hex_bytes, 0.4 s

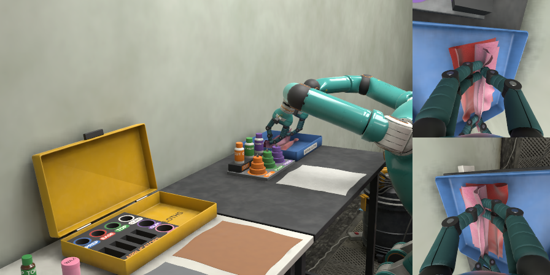R 361 536 2200, -37 90 24, 75 44 -50, 0, tips 0 -4 146, 12 7 147, -12 7 147. L 267 534 2055, -37 90 24, -75 -44 49, 0, tips 0 7 147, 12 -5 148, -12 -6 148. Base. Camera 597, -1 24 97, 100 3 0

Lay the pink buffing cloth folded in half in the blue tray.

7FB92F8338478057FFFFF8008008008008008008008008007FD6CD8337BC7F97FDFFF800800800800800800800800800800800800
